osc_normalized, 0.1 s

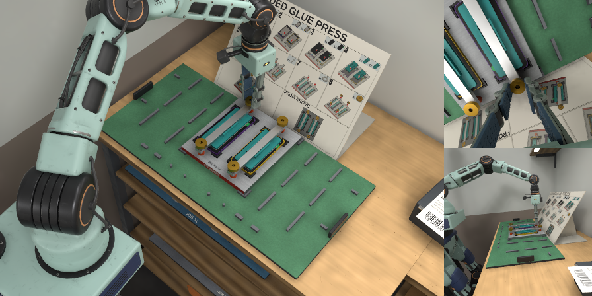R 642 -20 78, 1 -1 -100, 35 94 -1, 27. Base. Camera -250 -516 1137, 52 34 -78, 56 -83 1

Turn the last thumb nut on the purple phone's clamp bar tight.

[0.004, -0.007, 0.000, 0.000, -0.003, -0.010, 0.99, 0.000, 0.000, 0.000]
